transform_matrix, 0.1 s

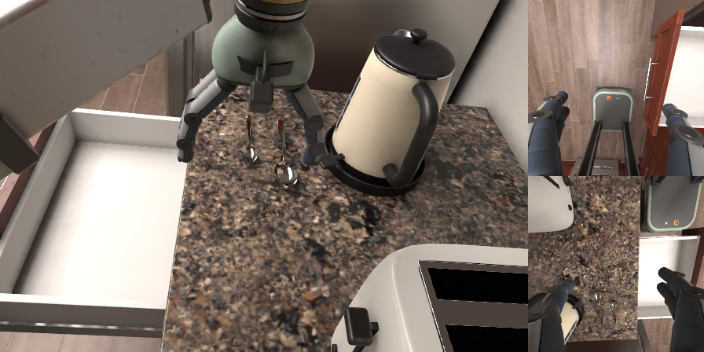R 373 -561 1115, 0 0 -100, 0 100 0, 118, tips 0 -68 146, 12 67 147, -12 67 147. L 555 -15 1101, 0 0 -100, 0 -100 0, 126, tips 0 75 145, 12 -74 147, -12 -74 147. Camera 15 -528 1435, 70 -10 -71, -2 -99 13
right matrix: -1.000 0.001 0.000 0.373 0.001 1.000 0.001 -0.561 0.000 0.001 -1.000 1.115; gripper: 0.118; thumb: 0.000 -0.068 0.146; index: 0.012 0.067 0.147; middle: -0.012 0.067 0.147
left matrix: 1.000 0.000 0.000 0.555 0.000 -1.000 0.001 -0.015 0.000 -0.001 -1.000 1.101; gripper: 0.126; thumb: 0.000 0.075 0.145; index: 0.012 -0.074 0.147; middle: -0.012 -0.074 0.147

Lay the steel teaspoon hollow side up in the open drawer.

right matrix: -1.000 -0.008 0.011 0.415 -0.008 1.000 -0.018 -0.563 -0.011 -0.018 -1.000 1.097; gripper: 0.102; thumb: 0.000 -0.060 0.145; index: 0.012 0.057 0.146; middle: -0.012 0.057 0.146
